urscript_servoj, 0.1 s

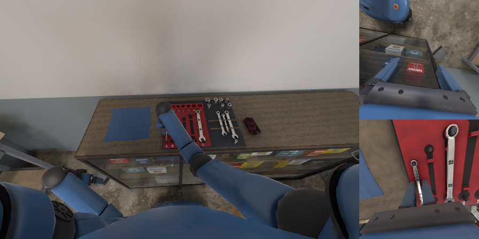R joints -31 32 74 0 -106 -149, 545 59 1030, 0 0 -100, 0 -100 0, 19. L joints 54 -8 123 6 -111 -52, 278 450 1003, 12 0 -99, 0 100 0, 94. Torso joints 825. Base. Camera 105 -3 1743, 60 -3 -80, -5 -100 0
servoj([-0.5331, 0.5610, 1.2874, -0.0005, -1.8482, -2.6070]) # right
rq_move(203) # right
servoj([0.9400, -0.1414, 2.1466, 0.1044, -1.9306, -0.9030]) # left
rq_move(0) # left
set_torso([0.825])
set_base([0.000, 0.000, 0.0000])

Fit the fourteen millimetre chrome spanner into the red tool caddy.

servoj([-0.5341, 0.5650, 1.3142, -0.0005, -1.8792, -2.6060]) # right
set_base([0.000, 0.000, 0.0001])
